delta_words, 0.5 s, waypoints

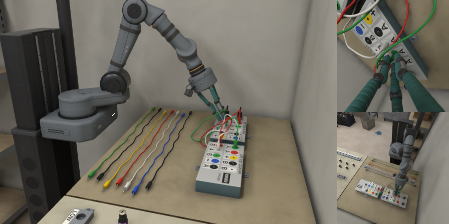R 218 445 1099, 50 86 -13, -85 51 12, 14. Base. Camera 1340, 0 36 93, 100 -1 0

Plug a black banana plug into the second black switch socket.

R left 28 up 51 away 15 tipaway 6 cw 5 tipleft 4
